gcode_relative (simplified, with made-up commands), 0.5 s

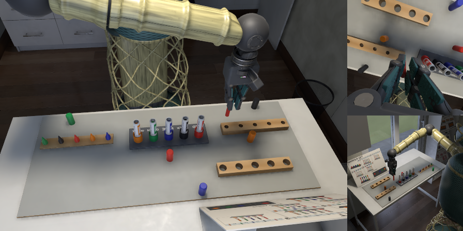R 688 95 191, 1 1 -100, -20 -98 -1, 11. Camera 1170 -268 781, -61 22 -76, 32 95 2

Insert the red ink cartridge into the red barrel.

G91 G1 X-11.1 Y-78.6 Z20.9 A-0.1 B-0.1 C0.0 S0.2
